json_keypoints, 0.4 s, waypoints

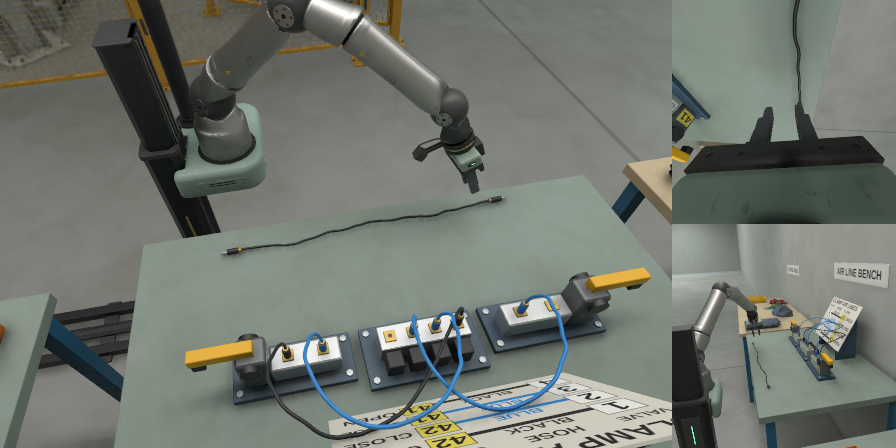R 624 -343 115, 37 -11 -92, -2 99 -12, 31. Base. Camera 201 -990 821, 9 64 -76, 98 -18 -3
{"arm": {"points": [579.2, -330.3, 225.7, 624.4, -368.0, 118.1, 623.2, -317.8, 111.9]}, "base": [0.0, 0.0, 0.000]}

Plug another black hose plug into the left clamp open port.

{"arm": {"points": [655.9, -315.0, 166.8, 703.7, -341.7, 57.0, 704.9, -291.1, 56.9]}, "base": [-0.2, 0.0, 0.000]}
